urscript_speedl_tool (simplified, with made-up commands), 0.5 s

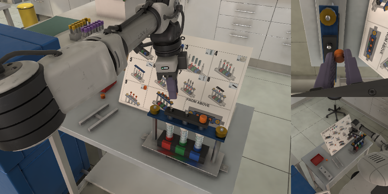R 73 377 515, 17 98 -5, 23 1 97, 17. Base. Camera 579, -1 61 79, 100 1 0

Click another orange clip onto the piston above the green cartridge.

speedl(in_tool([-0.068, -0.051, 0.001, 0.00, 0.00, 0.00]), a=5)
rq_move(255)
set_base([0.000, 0.000, 0.000])
